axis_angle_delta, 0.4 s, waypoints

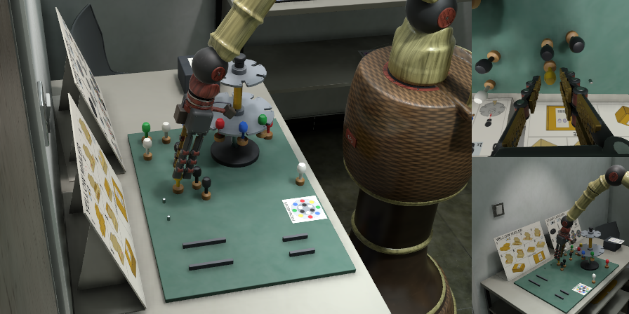R 716 94 91, 25 0 -97, 0 100 0, 34. Base. Camera 1054 1434 1146, -27 -76 -60, -95 31 4

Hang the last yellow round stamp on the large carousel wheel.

position: 0.3 0.0 -1.2; rotation: 0.24 -0.97 -0.02 0.2; gripper: 1.8
base: 0.1 0.1 0.0
